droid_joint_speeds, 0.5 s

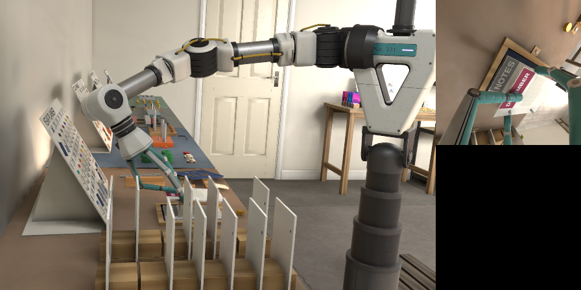R joints 83 53 -110 46 -56 94 33, 512 -402 848, -39 39 -84, -59 59 55, 89, tips 0 23 184, 57 30 202, -57 31 202. Torso joints 370. Base. Camera 1400 330 1222, -82 -54 -19, -56 82 6

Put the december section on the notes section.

[-0.08, -0.04, 0.01, -0.07, 0.01, -0.04, -0.05, 0.58, 0.000, 0.000, 0.000, 0.000, 0.000, 0.000, 0.000, 0.000, 0.000, 0.000, 0.000, 0.000, 0.000]
